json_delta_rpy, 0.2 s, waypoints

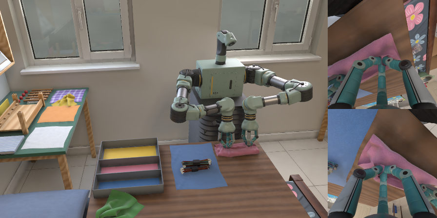R 399 -48 40, 23 0 -97, -2 100 0, 3, tips 0 -8 146, 7 7 146, -8 8 146. L 399 86 40, 23 0 -97, -1 100 0, 2, tips 0 7 146, 6 -6 145, -8 -6 146. Base. Camera 1656 -543 973, -88 10 -47, 12 99 -2

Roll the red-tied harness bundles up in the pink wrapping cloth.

{"right": {"position": {"x": -3.0, "y": 0.5, "z": -1.3}, "rotation": {"roll": 0.0, "pitch": 0.5, "yaw": 0.0}, "grip": 0.00, "thumb": {"thumb_x": 0.0, "thumb_y": 6.7, "thumb_z": -3.7}, "index": {"index_x": -6.0, "index_y": -7.0, "index_z": -4.0}, "middle": {"middle_x": 7.0, "middle_y": -7.2, "middle_z": -4.6}}, "left": {"position": {"x": -3.3, "y": 0.1, "z": -2.1}, "rotation": {"roll": 0.1, "pitch": 0.4, "yaw": 0.0}, "grip": 0.00, "thumb": {"thumb_x": 0.0, "thumb_y": -6.2, "thumb_z": -3.0}, "index": {"index_x": -5.8, "index_y": 5.6, "index_z": -3.7}, "middle": {"middle_x": 6.9, "middle_y": 6.1, "middle_z": -4.5}}, "base": {"forward": -0.1, "left": -0.1, "turn_left": 0.0}}
